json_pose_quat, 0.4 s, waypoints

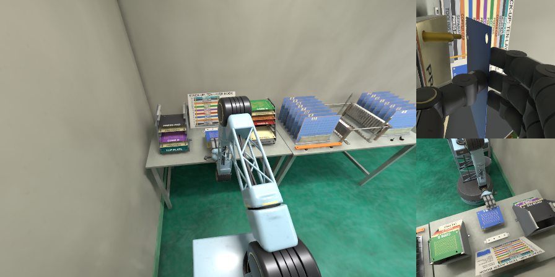R 811 51 108, 99 2 10, -10 0 99, 0, tips 0 -9 173, 30 8 178, 0 9 178, -30 9 177. Base. Head -6 43. Camera 23 194 877, 73 -8 -68, -11 -99 0
{"arm": {"position": [0.811, 0.051, 0.108], "rotation": [0.520, 0.469, 0.478, 0.530], "gripper": 0.000, "thumb": [0.000, -0.009, 0.173], "index": [0.030, 0.008, 0.178], "middle": [0.000, 0.009, 0.178], "ring": [-0.030, 0.009, 0.177]}, "base": [0.000, 0.000, 0.000], "head": [-0.110, 0.751]}

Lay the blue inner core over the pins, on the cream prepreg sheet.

{"arm": {"position": [0.811, 0.051, 0.094], "thumb": [0.000, 0.013, 0.162], "index": [0.030, -0.010, 0.169], "middle": [0.000, -0.007, 0.170], "ring": [-0.030, -0.005, 0.170]}, "base": [0.000, 0.000, -0.001], "head": [-0.109, 0.752]}
